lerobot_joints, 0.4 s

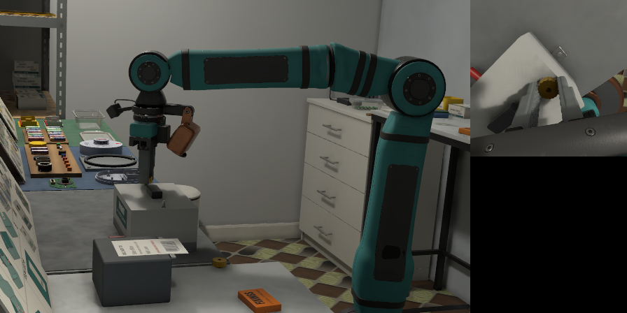R joints 9 -9 104 0 85 -167, 557 -78 107, 0 0 -100, -38 -93 0, 24. Base. Camera 708 1407 465, -22 -95 -20, -98 21 6
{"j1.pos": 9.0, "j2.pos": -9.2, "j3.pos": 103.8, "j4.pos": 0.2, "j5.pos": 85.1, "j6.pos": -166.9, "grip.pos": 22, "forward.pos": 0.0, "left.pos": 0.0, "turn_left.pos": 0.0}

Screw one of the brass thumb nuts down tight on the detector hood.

{"j1.pos": 9.0, "j2.pos": -9.1, "j3.pos": 104.0, "j4.pos": 0.0, "j5.pos": 84.9, "j6.pos": -126.1, "grip.pos": 17, "forward.pos": 0.0, "left.pos": 0.1, "turn_left.pos": 0.0}
